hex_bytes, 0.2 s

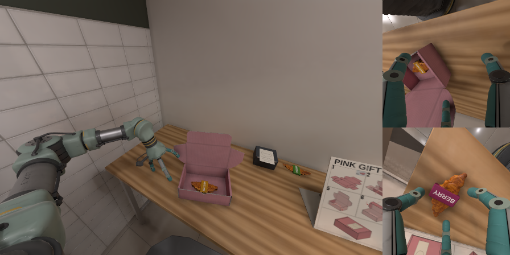R 743 585 -35, 0 100 0, -90 0 43, 93, tips 0 -55 146, 47 27 146, -47 27 146. L -123 500 437, 36 93 -6, -92 37 15, 142, tips 0 82 147, 71 -41 147, -71 -41 146. Base. Camera 1427, 0 52 85, 100 0 0

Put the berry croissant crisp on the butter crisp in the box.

8007FC8A7800800800577800800800800800800800800800800800800800800800000800800800800800800800800800800800800
